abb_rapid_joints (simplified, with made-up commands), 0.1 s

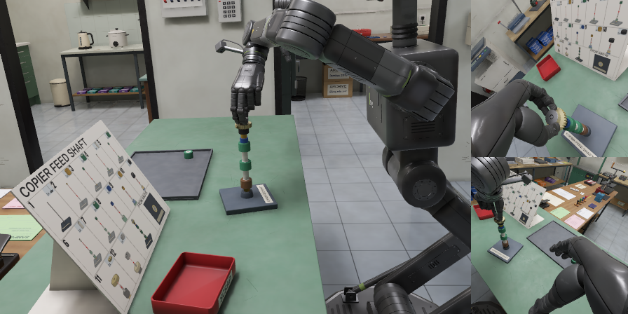R joints 121 71 -79 118 115 -73 39, 375 -194 338, -16 39 -91, 92 39 0, 96, tips 15 -12 123, 21 106 124, 4 106 125, -13 107 122, -28 104 102. L joints 126 20 -106 99 99 -113 147, 451 128 242, 2 -1 -100, -24 -97 0, 18, tips 15 -30 124, 24 -63 125, 6 -63 125, -10 -43 56, -22 -42 51. Torso joints 251. Base. Camera 364 1199 540, 10 -93 -35, -99 -8 -6
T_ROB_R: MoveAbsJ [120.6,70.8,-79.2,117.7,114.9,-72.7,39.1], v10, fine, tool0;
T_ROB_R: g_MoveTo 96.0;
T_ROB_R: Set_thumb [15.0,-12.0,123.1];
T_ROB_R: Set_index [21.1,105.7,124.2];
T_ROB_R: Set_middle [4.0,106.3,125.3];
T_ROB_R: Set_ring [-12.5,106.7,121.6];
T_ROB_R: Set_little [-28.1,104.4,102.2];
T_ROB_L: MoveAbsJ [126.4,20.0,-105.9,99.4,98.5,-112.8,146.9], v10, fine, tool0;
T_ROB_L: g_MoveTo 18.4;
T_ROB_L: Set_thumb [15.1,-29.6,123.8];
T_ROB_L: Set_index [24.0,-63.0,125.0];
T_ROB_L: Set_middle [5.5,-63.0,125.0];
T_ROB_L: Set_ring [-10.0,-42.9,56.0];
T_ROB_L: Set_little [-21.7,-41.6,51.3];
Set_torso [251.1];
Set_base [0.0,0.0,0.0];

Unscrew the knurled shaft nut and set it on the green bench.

T_ROB_L: MoveAbsJ [125.5,18.4,-106.3,95.5,102.4,-115.3,153.7], v200, fine, tool0;
T_ROB_L: g_MoveTo 3.1;
T_ROB_L: Set_thumb [19.0,-58.8,111.7];
T_ROB_L: Set_index [20.7,-46.0,119.3];
T_ROB_L: Set_middle [5.5,-49.8,118.2];
T_ROB_L: Set_ring [-10.1,-43.2,55.8];
T_ROB_L: Set_little [-21.0,-40.8,52.1];
Set_base [-0.1,0.1,0.0];
